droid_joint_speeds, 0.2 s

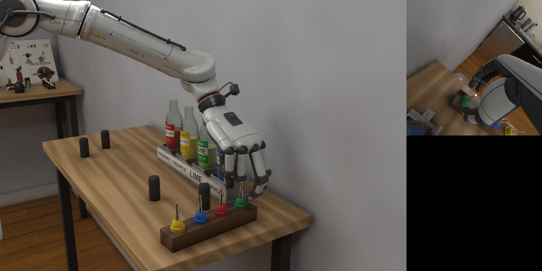R joints 23 36 79 -58 61 66, 676 -375 88, -1 0 -100, 13 -99 0, 54, tips 21 29 176, 34 103 178, 9 104 177, -14 57 94, -30 56 84. Torso joints 519. Base. Camera 91 -1099 507, 53 80 -30, 83 -55 -1

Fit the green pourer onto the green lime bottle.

[0.00, 0.09, 0.07, -0.05, -0.14, 0.19, 0.65, 0.001, 0.009, 0.000, -0.001, -0.013, 0.000, 0.000, -0.013, 0.000, 0.000, 0.000, 0.000, 0.000, 0.000, 0.000, 0.000, 0.000, 0.000, 0.00]
